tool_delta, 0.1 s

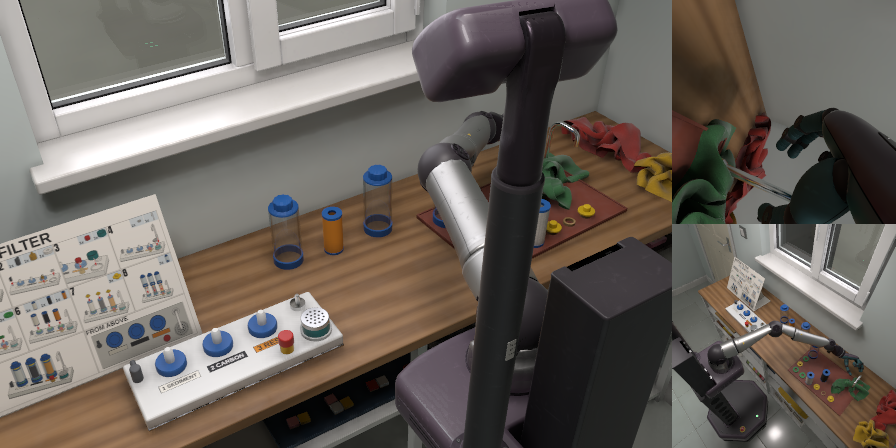R 456 955 1571, 88 47 9, -10 0 99, 56, tips 15 11 124, 24 82 125, 6 82 125, -10 40 66, -21 39 59. Base. Camera 1868, -2 61 79, 100 4 0

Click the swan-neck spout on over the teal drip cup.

R500499507500500500493t500506500i500494500m500494500r500500499l500500500 B500500500
